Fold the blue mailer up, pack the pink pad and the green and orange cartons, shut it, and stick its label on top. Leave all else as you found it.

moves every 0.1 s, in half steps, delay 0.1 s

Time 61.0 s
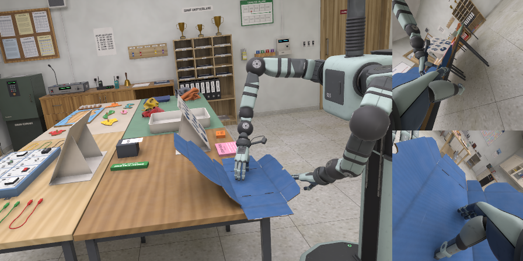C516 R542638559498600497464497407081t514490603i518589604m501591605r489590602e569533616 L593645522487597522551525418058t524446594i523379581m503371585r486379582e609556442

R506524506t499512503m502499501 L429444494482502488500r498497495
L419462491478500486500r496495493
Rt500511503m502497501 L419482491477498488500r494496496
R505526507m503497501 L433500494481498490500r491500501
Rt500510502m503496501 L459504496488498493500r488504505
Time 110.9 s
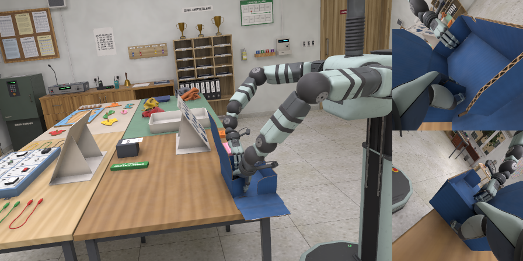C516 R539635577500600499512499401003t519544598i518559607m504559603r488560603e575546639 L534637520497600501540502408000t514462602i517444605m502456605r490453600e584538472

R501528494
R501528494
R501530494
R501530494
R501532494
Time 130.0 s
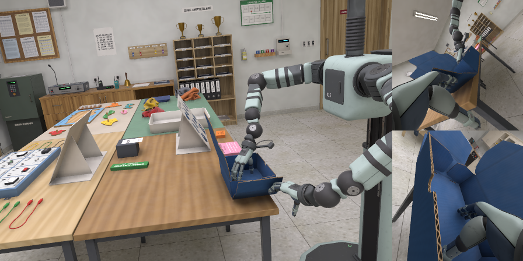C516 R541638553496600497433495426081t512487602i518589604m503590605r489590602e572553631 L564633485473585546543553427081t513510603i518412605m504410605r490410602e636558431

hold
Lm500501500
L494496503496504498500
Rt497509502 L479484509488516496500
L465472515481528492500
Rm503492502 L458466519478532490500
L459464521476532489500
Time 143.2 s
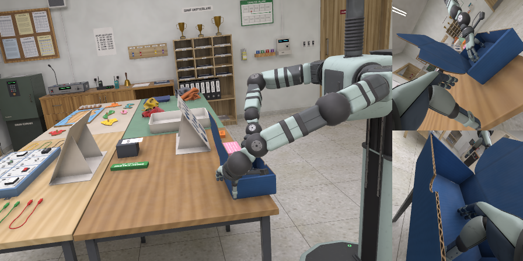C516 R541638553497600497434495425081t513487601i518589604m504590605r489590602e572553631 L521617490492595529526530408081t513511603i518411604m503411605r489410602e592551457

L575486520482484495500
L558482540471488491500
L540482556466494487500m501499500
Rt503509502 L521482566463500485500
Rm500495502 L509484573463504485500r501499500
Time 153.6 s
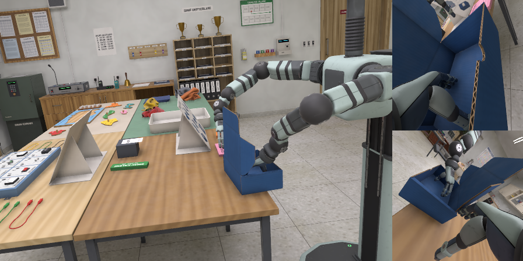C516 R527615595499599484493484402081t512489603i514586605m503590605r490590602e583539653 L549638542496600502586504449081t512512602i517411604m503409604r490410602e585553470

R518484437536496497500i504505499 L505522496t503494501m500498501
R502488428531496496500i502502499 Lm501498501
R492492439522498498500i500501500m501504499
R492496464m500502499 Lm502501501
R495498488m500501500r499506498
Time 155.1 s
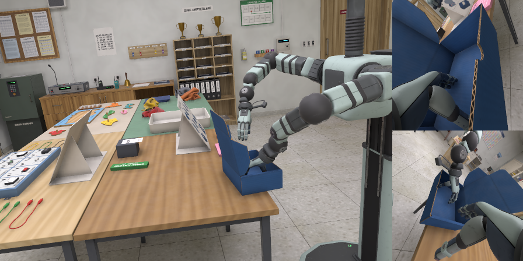C516 R552605593497600497465496406081t512490603i518590604m503590605r489591601e600531668 L549638542497600502586504449081t513512602i517411604m503408605r490410602e585553470

R539472528483532507500 Lt500493502m502506502
R532480521486524504500 Lt500493501m502506502
R516490509495512502500
hold
Lt500493501m503508501
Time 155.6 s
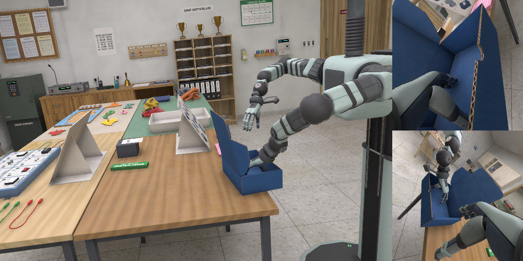C516 R560599599490598486445483418081t512490603i518590604m503590605r489590602e620540678 L549638542496600502586504450081t513512602i517411604m503408605r490410602e585553470

R498502499 Lt500493502
hold
Lt500492502m502509502
hold
Lt499491502
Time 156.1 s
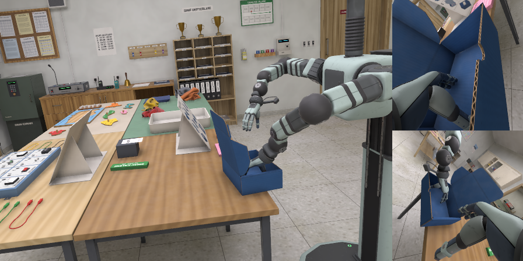C516 R560599599490599486445483418081t512490603i518590604m503590605r489590602e620540678 L548638542496600502586504450081t513513602i517411604m503409605r490410602e585553470

hold
Lm502509502
hold
Lm502510502
L512500495
L513456493
L508412493502500501500t499495501
L507384495502498501500t500502500m499497499e509428482
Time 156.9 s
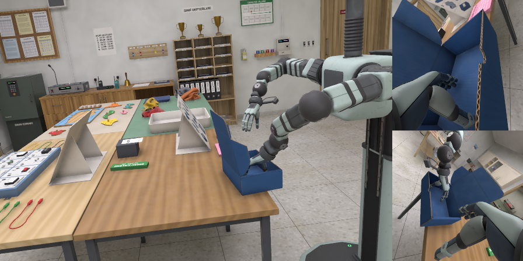C516 R559600599491599486445483418081t512490603i518590604m503590605r489590602e620540678 L549632542497600502586503449079t512506603i517411604m505418607r490410602e585550469

R502500492 L514392478501502503500t500504500m498493499
R493506478501500498500 L521414452501508503500t501505500m498493499
R481512463504500497500 L525442425502516501500
R474516452505500498500 L528468401504522502500
R472518446506500497500e422478458 L531484392504526505500e610516391
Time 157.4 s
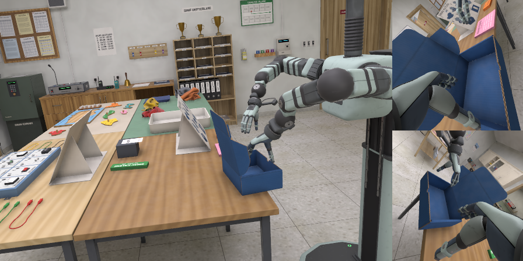C516 R557601594492599488445485418081t512490603i518590604m503590605r489590602e614537676 L554610530495600503582506443081t513511603i517411604m503411606r490410602e594535456

R471520444505500496500 L534490391504526505500e616526406
R471522435505500496500 L532494399504526505500m500499500
R472526417506502497500 L521500409503524504500
R472532403506504497500 L511504420503522504500
R474536395504504497500 L506508430504518502500
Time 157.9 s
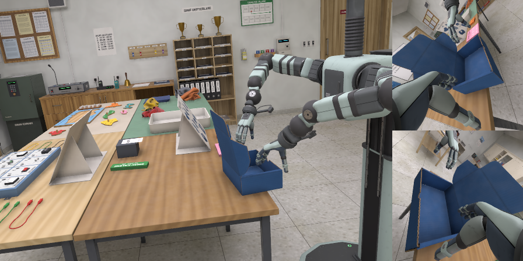C516 R549607576496600494444493418081t512490603i518590604m503590605r489590602e592531661 L561608504492599508566511426081t513511603i517411604m503410606r490410602e622539434

R480550410504502497500 L495512438504518502500
R489576440503502499500e448548427 L477514449506518506500
R497594471e466566453 L464516461508518506500
R501602494e480572473 L459518471506516506500
R503592504500500500500e492564482 L467514482505510503500
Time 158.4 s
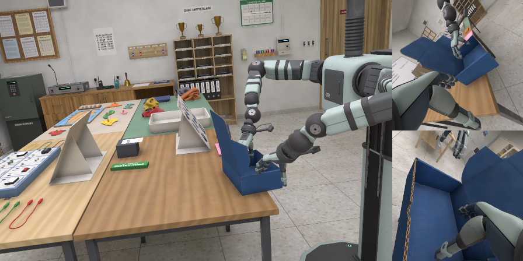C516 R545626559498600496442496419081t512490603i518590604m503590605r489590602e575538640 L556612490490598516553518417081t513511603i517411604m503410606r490410602e629541431

R503570504e495554484 L484506491
R504544502
R504518502
hold
hold
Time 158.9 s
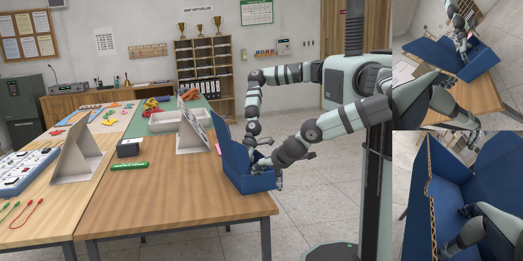C516 R545638559498600496442495419081t512488603i518590604m503589605r489590602e574549637 L552613488490598518550521416081t513511603i517411604m503410606r490410602e626542432

L498500504500502500500
R504508505t502502500
Rt502502501m500501501
R504512505 L502498501
R504516505t502503501
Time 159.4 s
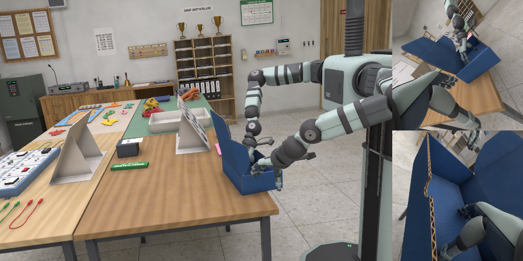C516 R544638559498600496442495419081t512488603i518590604m503589605r489590602e574549636 L552613488490598518549521416081t513511603i517411604m503410606r490410602e625542432

R503520506
R503524506t503504501m501502500
Rt503505502
R505526507m500503500
Rt503507502m500504500
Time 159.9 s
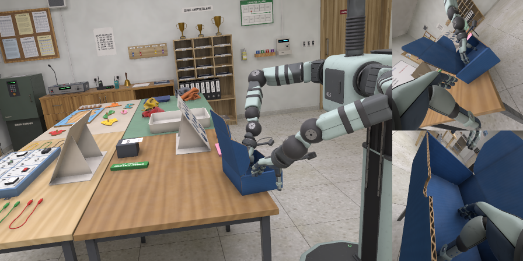C516 R544638558497600496442495419081t512486602i518590604m504588605r489590602e573549636 L552613488490598518549521416081t513511603i517411604m503410606r490410602e625542432

hold
Rt502508502
Rt502509503m499505501
Rt502509503m499505501
Rt502510503m499505501
Rt503510503m499506500
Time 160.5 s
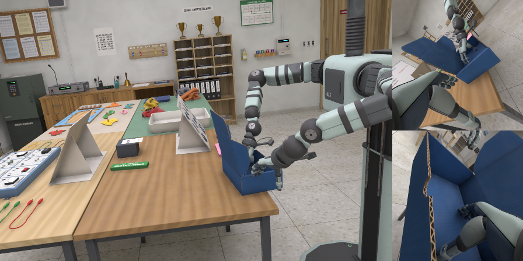C516 R544638558497600496442495419081t512487602i518590604m504588605r489590602e573549636 L552613488490598518549521416081t513511603i517411604m503410606r490410602e625542433

Rt503511503
Rm499506500
Rt503512503m499506500
Rt503513503
R506524506
hold
L497500501
Rt503512503 L477508506502504501500
Rt503511503m500502500 L448516513504510502500
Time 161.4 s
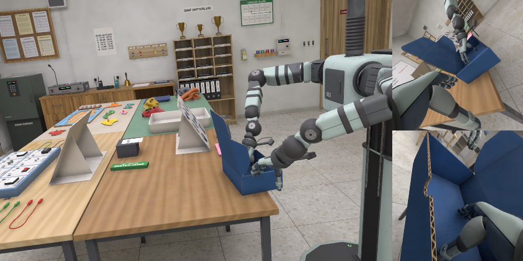C516 R544638559497600496442496419081t512488602i518590604m503592605r489590602e573549636 L552613488490598518549521415081t513511603i517411604m503410606r490410602e625542433

Rt503510502m500501500 L435518524505512503500
Rt503509502m500500501 L442512537504512505500e441516534
Rt503509502 L477502542501506503500e471508521
Rt502508502m500499501 L513496543495498497500e495502502
Rt502507501 L530490546488494493500e500488500
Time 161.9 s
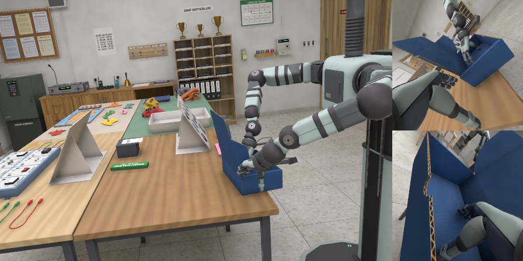C516 R544638559498600496442496419081t513488602i518590604m503593605r489590602e573549636 L541616496490597521542524412081t513511603i517411604m503410606r490410602e611544439

R504522505t502506501m500498500 L531490548481494490500
L519486553474498489500
R504522505m500497501 L506486553471500487500
Rm500496501 L502490539479500489500
R506524506 Lm501497499
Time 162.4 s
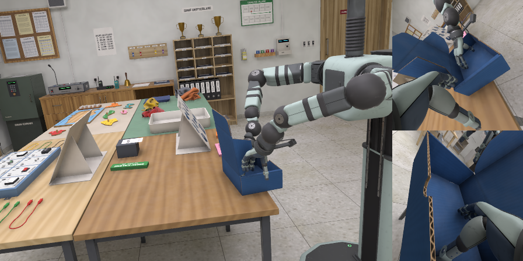C516 R544638559498600497442496419081t512487602i518590604m503592604r489590602e573549636 L546613508499600502546502411081t513511603i518411604m502413606r490410602e606538444

Lm501496498
Rm500495501 Lm502495498
Rm500495502
Lm502495499
Rm501494502 Lm502495499
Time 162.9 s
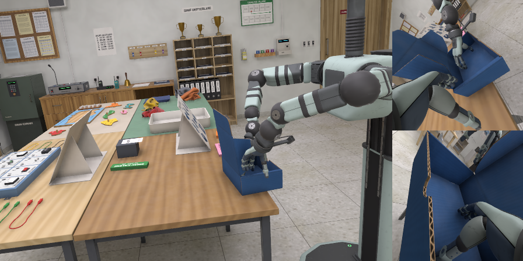C516 R544638558498600497442496419081t513486602i518590604m503592604r489590602e573549636 L547613508500600500547500412081t513511603i518411604m503412605r490410602e604536446

Rm501494502 Lm501494499
Rm501493502
hold
Lm501494498
Rm500492502
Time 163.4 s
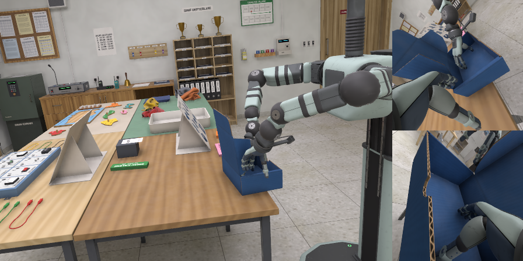C516 R544638558497600496442496419081t513486602i518590604m503592605r489590602e573549636 L547613508500600500547499412081t513511603i518411604m503411606r490410602e604536446

Rm500492503
hold
Rm500491503
hold
Rt501508502
Rm501491502
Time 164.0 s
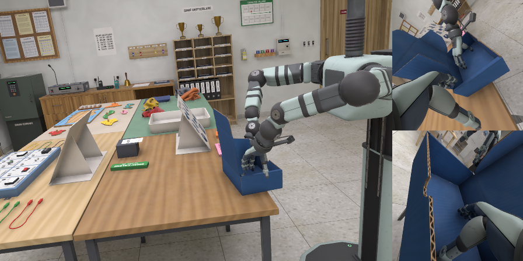C516 R544638558497600496442495419081t513486602i518590604m503591606r489590602e573549636 L547613508500600499547499411081t513511603i518411604m504410605r490410602e604536446

Rm501490502 Lm501496499
hold
Rm501490501
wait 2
Rm501490502
hold
Rm501489502 L498498508498500499500m500496500
L491494525489500494500
Rt501509502 L483490541481502492500m500497500
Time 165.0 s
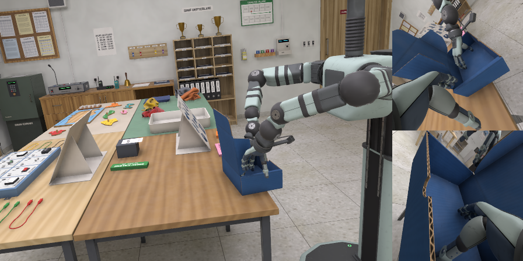C516 R544638558497600496442495419081t512486601i518590604m503591605r489590602e573549636 L547613509501600499547499412081t513511603i518411604m504410605r490410602e603536446

L472492544482502491500
R507526508m501488502 L469494538489500494500
L479496523495500497500m500500499r499495498
Lm500503500r499493498
L495500502r498492497
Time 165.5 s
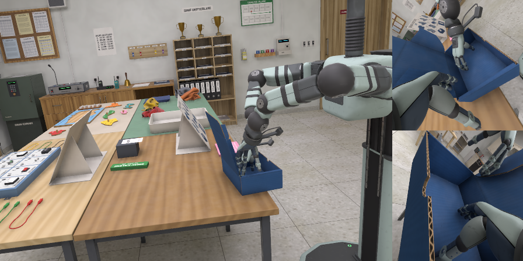C516 R544638558497600496442495419081t513486602i518590604m504591605r489590602e573549636 L542611517506599488546486412081t513511603i518411604m504407605r491415604e593531458

L506500501r498492497
L544496499505494503500r498492497
Rm500487502 L582492492511486506500r498494498
Rt500510502m500487502 L594488485513480509500e574516422
L585486477516476513500
